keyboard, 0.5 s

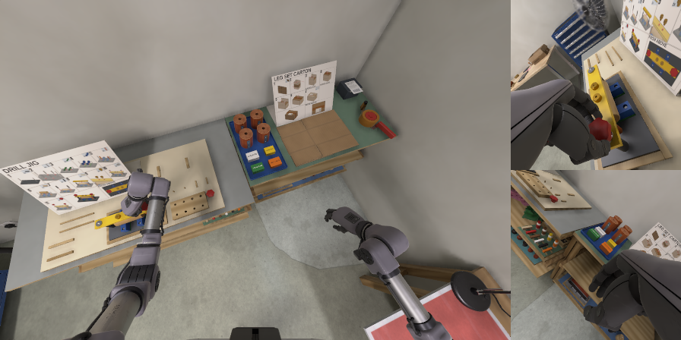R 320 740 91, 0 100 0, -57 0 82, 22, tips 15 29 124, 22 66 126, 5 65 125, -11 40 66, -27 38 60. L -511 775 170, 0 100 0, 86 0 51, 31, tips 15 -22 124, 22 -69 125, 5 -68 125, -11 -40 64, -27 -38 58. Base. Head 0 66. Camera 928, 0 91 41, 100 0 0

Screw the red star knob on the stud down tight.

R> x1 L> d1 w1 e55 x15 thumb -2 10 4 index 0 -3 1 middle 0 -4 2 ring 0 0 -4 little 0 0 -4
